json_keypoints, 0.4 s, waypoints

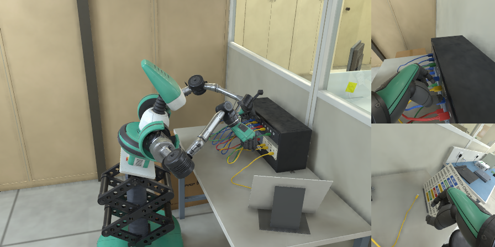R 497 -348 1030, 18 15 -97, 66 -75 1, 15, tips 15 26 125, 15 68 126, 6 44 74, -10 40 66, -21 39 60. L 673 108 969, 55 9 -83, 24 -97 5, 22, tips 18 -17 126, 15 -67 125, 7 -43 74, -10 -40 66, -21 -39 59. Base. Camera 18 -1687 1776, 13 90 -41, 99 -14 0
{"right": {"points": [474.7, -366.3, 1146.1, 485.3, -334.6, 1029.5, 508.3, -360.9, 1029.7], "thumb": [15.4, 25.7, 124.5], "index": [15.4, 67.6, 125.6], "middle": [5.8, 43.8, 73.8], "ring": [-10.0, 40.0, 66.0], "little": [-21.2, 39.0, 59.5]}, "left": {"points": [607.5, 96.5, 1068.3, 678.5, 87.0, 969.7, 668.4, 128.2, 967.6], "thumb": [18.2, -17.5, 125.5], "index": [14.7, -66.6, 125.3], "middle": [6.6, -43.2, 73.9], "ring": [-10.1, -40.1, 66.1], "little": [-21.2, -39.5, 59.0]}, "base": [0.0, 0.0, 0.000]}

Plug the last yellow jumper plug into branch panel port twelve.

{"right": {"points": [488.7, -361.7, 1085.6, 527.5, -336.4, 973.5, 536.5, -370.0, 974.5], "thumb": [15.3, 25.9, 124.5], "index": [15.2, 67.5, 125.5], "middle": [5.7, 43.9, 73.8], "ring": [-10.1, 39.7, 65.7], "little": [-21.4, 39.4, 59.2]}, "left": {"points": [568.7, 167.6, 1109.5, 625.4, 145.2, 1004.7, 626.5, 180.2, 1003.7], "thumb": [14.6, -25.1, 124.5], "index": [14.7, -67.6, 125.3], "middle": [5.7, -43.4, 73.2], "ring": [-10.2, -40.3, 65.6], "little": [-20.9, -39.5, 59.1]}, "base": [0.0, -0.1, 0.000]}
